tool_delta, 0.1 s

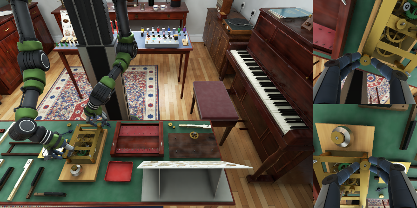R -459 748 396, -1 100 0, -99 -1 -14, 21, tips 0 -21 144, 12 17 146, -12 17 146. L -335 748 588, 2 100 0, -96 2 -27, 23, tips 0 22 145, 12 -18 146, -12 -19 147. Base. Camera 1655, -1 71 71, 100 1 0

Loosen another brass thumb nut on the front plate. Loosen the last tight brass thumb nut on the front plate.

R500499499501501574498t500502500i500500500m500498500 L500502499499500573499t500500500i500500500m500500500 B500500500
